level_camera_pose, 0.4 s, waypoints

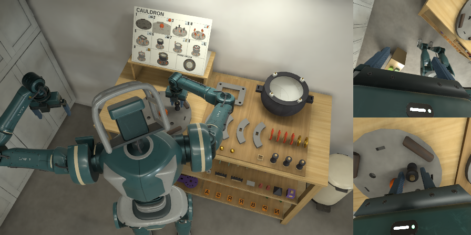R -47 1399 1008, 0 100 0, 96 0 -29, 43. L -552 1066 729, 0 100 0, 99 0 10, 110. Base. Camera 1469, -3 84 55, 100 4 0
R488850502500600500596500471043 L362767432500600500599500510110 B500500500

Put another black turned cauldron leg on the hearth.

R489842502
